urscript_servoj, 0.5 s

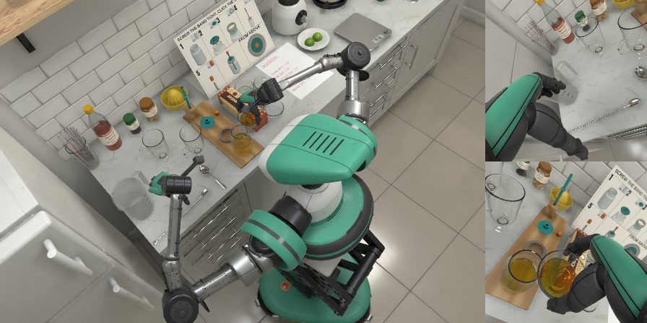R joints 125 63 -89 134 -100 88 -99, 418 -150 1092, 1 8 -100, 99 -15 0, 76, tips 16 1 125, 24 93 125, 6 91 125, -10 42 56, -22 42 51. L joints 89 76 -42 130 84 -98 49, 408 256 1137, 0 0 -100, -100 0 0, 96, tips 15 12 123, 21 -106 124, 4 -106 125, -12 -107 122, -28 -104 102. Torso joints 231. Base. Camera -217 461 2229, 40 -33 -85, -78 -62 -12
servoj([2.1834, 1.0924, -1.5598, 2.3405, -1.7408, 1.5435, -1.7213]) # right
rq_move(52) # right
set_thumb([0.016, 0.001, 0.125]) # right
set_index([0.024, 0.093, 0.125]) # right
set_middle([0.006, 0.091, 0.125]) # right
set_ring([-0.010, 0.042, 0.056]) # right
set_little([-0.022, 0.042, 0.051]) # right
servoj([1.5492, 1.3195, -0.7388, 2.2694, 1.4581, -1.7186, 0.8635]) # left
rq_move(0) # left
set_thumb([0.015, 0.012, 0.123]) # left
set_index([0.021, -0.106, 0.124]) # left
set_middle([0.004, -0.106, 0.125]) # left
set_ring([-0.012, -0.107, 0.122]) # left
set_little([-0.028, -0.104, 0.102]) # left
set_torso([0.231])
set_base([0.000, 0.000, 0.0000])

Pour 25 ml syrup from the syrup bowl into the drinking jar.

servoj([2.2168, 0.8266, -1.5967, 2.2309, -1.7444, 1.7238, -1.6956]) # right
rq_move(91) # right
set_thumb([0.017, 0.022, 0.125]) # right
set_index([0.023, 0.080, 0.125]) # right
set_middle([0.006, 0.081, 0.124]) # right
set_ring([-0.011, 0.042, 0.057]) # right
set_little([-0.021, 0.041, 0.052]) # right
set_base([0.000, 0.000, -0.0004])
